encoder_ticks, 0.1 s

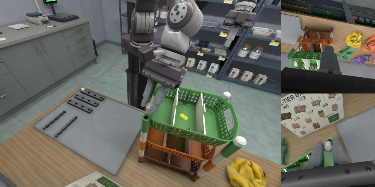R joints 30 23 9 104 -39 33 -98, 417 -481 415, 7 -43 -90, -99 -16 -1, 23. L joints -19 1 24 99 23 44 -64, 418 -3 479, 13 -34 -93, 93 37 -1, 0. Torso joints 920. Base. Camera 567 -671 680, -52 51 -68, 67 74 5
2388,2310,2145,3232,1610,2423,930,23,1828,2062,2318,3175,2314,2553,1316,0,920,0,0,2048

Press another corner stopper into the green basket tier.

2388,2312,2148,3232,1604,2417,937,1,1828,2062,2318,3175,2314,2553,1316,0,920,0,0,2048
